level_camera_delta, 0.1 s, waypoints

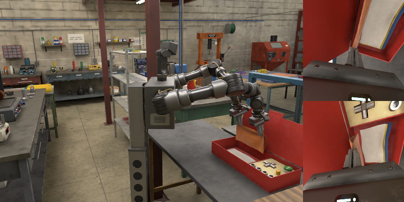R 654 563 1353, 24 97 8, -91 25 -34, 2. L 590 562 1524, 24 97 9, -91 26 -34, 2. Base. Camera 773, -1 25 97, 100 3 0

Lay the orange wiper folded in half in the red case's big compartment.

R518542506501499499498 L517543506500500499499 B500500499
